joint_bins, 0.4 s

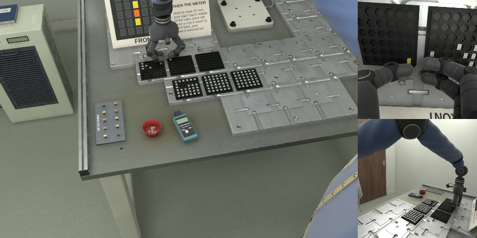R joints 118 24 -129 76 -70 30 94, 930 -250 27, 0 0 -100, 71 70 0, 13, tips 0 -18 159, 15 17 160, -15 17 160. Torso joints 509. Base. Camera 195 644 1046, 39 -50 -77, -82 -58 -3

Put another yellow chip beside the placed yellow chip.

130 129 129 130 127 128 128 21 128 128 128 128 128 128 128 128 128 128 128 128 128
